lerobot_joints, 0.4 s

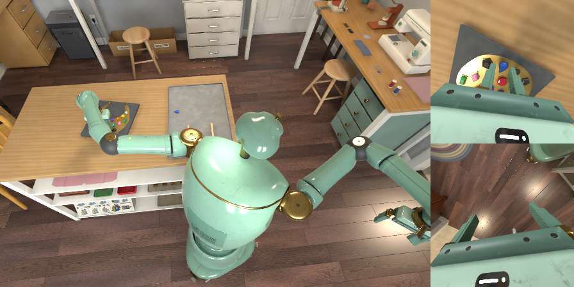R joints 129 13 62 108 15 132 3, 257 -565 193, 0 0 -100, 0 100 0, 110. L joints 96 138 -84 72 135 -110 13, 24 746 50, -1 -1 -100, -68 74 0, 29. Torso joints 147. Base. Camera -243 -139 1009, 45 30 -84, 56 -83 0
{"right_j1.pos": 128.7, "right_j2.pos": 12.6, "right_j3.pos": 62.2, "right_j4.pos": 108.3, "right_j5.pos": 15.3, "right_j6.pos": 131.7, "right_j7.pos": 2.7, "right_grip.pos": 100, "left_j1.pos": 95.8, "left_j2.pos": 137.6, "left_j3.pos": -84.1, "left_j4.pos": 72.1, "left_j5.pos": 135.3, "left_j6.pos": -110.5, "left_j7.pos": 13.3, "left_grip.pos": 26, "t1.pos": 147.0, "forward.pos": 0.0, "left.pos": 0.0, "turn_left.pos": 0.0}

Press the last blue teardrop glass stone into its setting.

{"right_j1.pos": 128.7, "right_j2.pos": 12.7, "right_j3.pos": 62.2, "right_j4.pos": 108.3, "right_j5.pos": 15.2, "right_j6.pos": 131.7, "right_j7.pos": 2.7, "right_grip.pos": 100, "left_j1.pos": 88.4, "left_j2.pos": 140.1, "left_j3.pos": -82.9, "left_j4.pos": 87.2, "left_j5.pos": 137.9, "left_j6.pos": -102.9, "left_j7.pos": 34.3, "left_grip.pos": 26, "t1.pos": 146.9, "forward.pos": 0.1, "left.pos": 0.0, "turn_left.pos": 0.0}
